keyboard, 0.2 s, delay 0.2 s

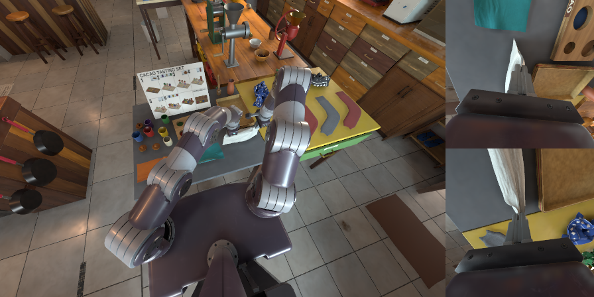R 211 728 565, -6 98 20, -29 -21 93, 2. L 37 729 509, -5 98 20, -29 -21 93, 2. Base. Camera 845, 0 87 49, 100 0 0

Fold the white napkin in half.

R> d4 f11 s11 k1 x2 L> d3 f10 s11 k1 l1 x2
